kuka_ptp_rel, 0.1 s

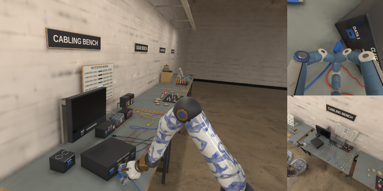R joints 3 31 -16 129 -16 -24 76, 562 -158 45, 67 -20 -72, 13 -91 38, 0, tips 0 -6 133, 4 3 133, -5 6 133. Torso joints 530. Base. Camera 233 584 702, 29 -92 -24, -95 -32 6

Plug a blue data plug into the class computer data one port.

PTP_REL {A1 0.07, A2 0.23, A3 0.07, A4 -0.34, A5 0.05, A6 0.09, A7 0.07}
GRIP(27.6)
SET_thumb({thumb_x 0.0, thumb_y -1.0, thumb_z 1.0})
SET_index({index_x 1.0, index_y 0.5, index_z 1.5})
SET_middle({middle_x -0.8, middle_y 0.1, middle_z 1.8})
